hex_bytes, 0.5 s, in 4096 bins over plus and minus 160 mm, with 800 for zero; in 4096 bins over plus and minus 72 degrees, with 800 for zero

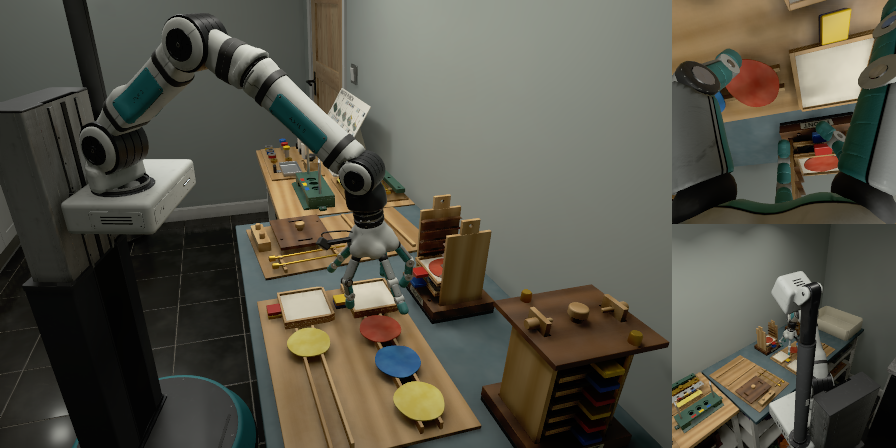R 84 548 833, 15 99 1, 78 -13 61, 103, tips 0 -78 147, 113 -37 129, 30 41 146, -29 40 147, -109 -35 132. Base. Camera 647, 0 44 90, 100 1 0

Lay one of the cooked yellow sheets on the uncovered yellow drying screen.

8781208888B1847A0F6AC8008E37F8800800800800800800800800800800800800800800800
